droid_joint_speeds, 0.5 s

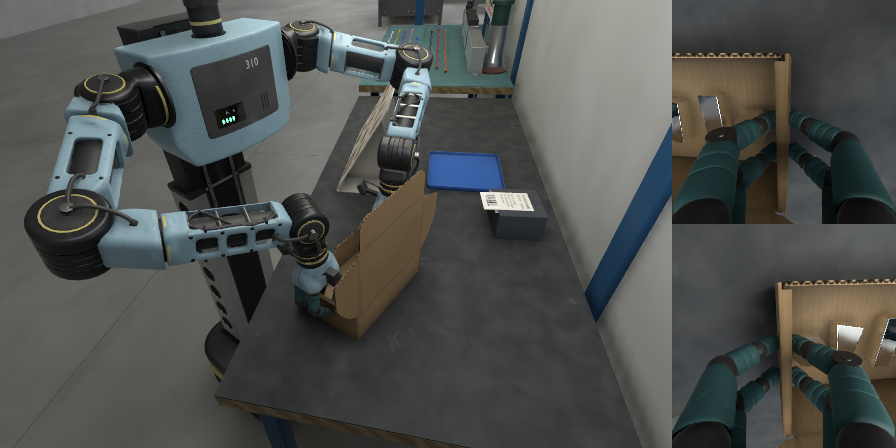R joints 72 44 -94 107 75 -73 -25, 428 -128 853, 0 9 -100, 0 100 9, 5, tips 19 -11 131, 19 10 131, -19 11 131, -19 -10 131. L joints 77 38 -99 104 77 -72 -22, 429 103 853, 0 -8 -100, 0 100 -8, 5, tips 19 10 131, 19 -10 131, -19 -10 131, -19 11 131. Torso joints 722. Base. Camera 790 -468 1435, -53 58 -62, 77 64 -6

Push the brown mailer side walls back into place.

[0.00, -0.01, 0.00, -0.01, 0.00, 0.00, 0.00, 1.00, 0.000, 0.000, 0.000, 0.000, 0.000, 0.000, 0.000, 0.000, 0.000, 0.000, 0.000, 0.000, 0.00, 0.00, 0.00, 0.00, 0.00, 0.00, -0.01, 1.00, 0.000, 0.000, 0.000, 0.000, 0.000, 0.000, 0.000, 0.000, 0.000, 0.000, 0.000, 0.000, 0.000, 0.007, -0.279, 0.325]
